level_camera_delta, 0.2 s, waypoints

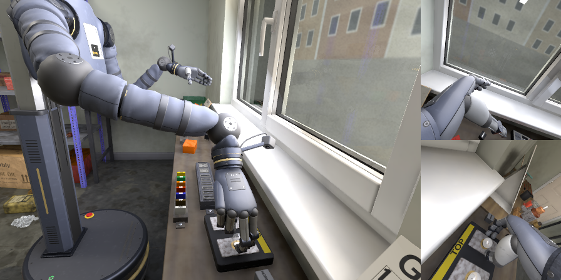R 73 328 366, 0 100 0, 22 0 -97, 30, tips 9 24 123, 25 68 125, 7 70 125, -10 41 57, -22 40 52. L -46 83 1140, 53 50 -69, -82 11 -56, 96, tips 15 12 123, 21 -106 124, 4 -106 125, -13 -107 122, -28 -104 102. Camera 376, 1 32 95, 100 -5 0

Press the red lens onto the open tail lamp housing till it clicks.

R500491500500500500509t505496501i499507500m500504500r500499504l500499504 L500500500
